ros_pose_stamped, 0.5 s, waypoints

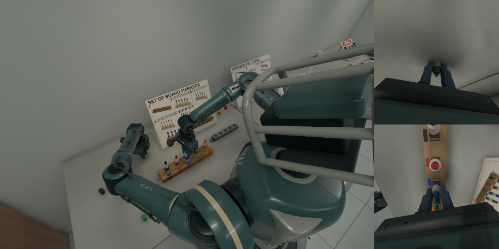R 405 63 108, 0 0 -100, 98 21 0, 21. L 576 239 19, 1 0 -100, 72 -69 0, 21. Base. Camera -17 331 811, 59 -38 -71, -54 -84 0
right_pose: {position: {x: 0.4048, y: 0.0629, z: 0.1077}, orientation: {x: 0.630, y: 0.776, z: 0.000, w: 0.000}}
right_gripper: {position: 0.0211}
left_pose: {position: {x: 0.5760, y: 0.2387, z: 0.0195}, orientation: {x: -0.920, y: -0.392, z: -0.003, w: 0.000}}
left_gripper: {position: 0.0209}
base: {forward: 0.0000, left: 0.0000, turn_left: 0.000}

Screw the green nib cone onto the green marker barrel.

right_pose: {position: {x: 0.4062, y: 0.0626, z: 0.1067}, orientation: {x: 0.506, y: 0.863, z: 0.001, w: -0.001}}
right_gripper: {position: 0.0366}
left_pose: {position: {x: 0.5761, y: 0.2388, z: 0.0175}, orientation: {x: -0.920, y: -0.392, z: -0.002, w: 0.001}}
left_gripper: {position: 0.0190}
base: {forward: -0.0001, left: 0.0000, turn_left: 0.000}
